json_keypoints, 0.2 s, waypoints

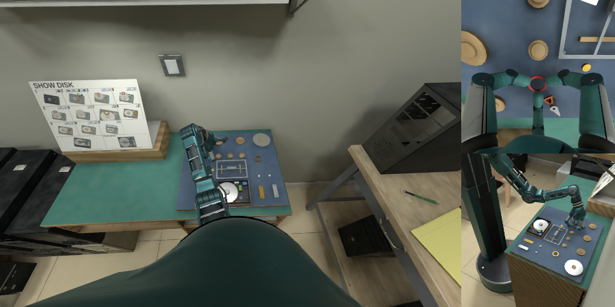R 568 182 890, 0 0 -100, -94 35 0, 28, tips 0 -23 136, 19 11 136, -19 11 136. Base. Head 7 54. Camera 103 9 1575, 58 7 -81, 12 -99 0
{"arm": {"points": [567.4, 182.3, 1010.0, 590.2, 173.7, 890.1, 545.2, 190.4, 889.9], "thumb": [0.0, -23.1, 136.1], "index": [18.9, 10.9, 136.3], "middle": [-19.0, 11.0, 136.3]}, "base": [0.0, 0.0, 0.000], "head": [0.122, 0.943]}

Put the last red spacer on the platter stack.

{"arm": {"points": [537.0, 161.6, 1024.9, 557.7, 153.6, 904.9, 516.4, 168.9, 904.9], "thumb": [0.0, -22.3, 135.6], "index": [16.2, 10.1, 134.9], "middle": [-16.3, 10.1, 134.9]}, "base": [-0.1, 0.0, -0.001]}
